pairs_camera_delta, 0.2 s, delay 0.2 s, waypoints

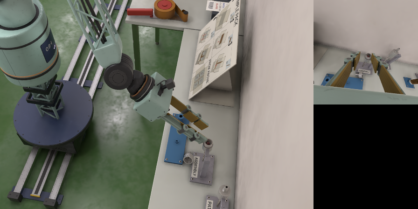R 141 86 1118, 74 54 39, -18 72 -67, 47. Camera 1172, 0 -57 -82

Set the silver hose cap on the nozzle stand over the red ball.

position x=-25 y=-11 z=+20 rotation rx=-5.3 ry=-17.6 rz=-13.6
